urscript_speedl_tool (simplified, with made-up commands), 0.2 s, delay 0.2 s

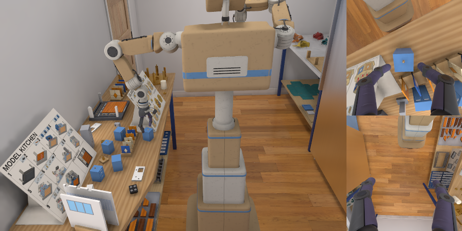R 386 561 1769, 0 100 0, -100 0 8, 126, tips 0 -74 146, 0 74 147. L -222 876 1442, 0 100 0, -46 0 -89, 60, tips 0 38 146, 0 -38 146. Base. Camera 959, -3 49 87, 100 7 0

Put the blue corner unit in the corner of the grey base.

right: speedl(in_tool([0.000, 0.000, 0.000, 0.00, 0.00, 0.00]), a=5)
right: rq_move(0)
right: set_thumb([0.000, 0.000, 0.000])
right: set_index([0.000, 0.000, 0.000])
left: speedl(in_tool([0.001, 0.002, 0.018, 0.00, 0.00, 0.00]), a=5)
left: rq_move(133)
left: set_thumb([0.000, 0.000, 0.000])
left: set_index([0.000, 0.000, 0.000])
set_base([0.000, 0.000, 0.00])
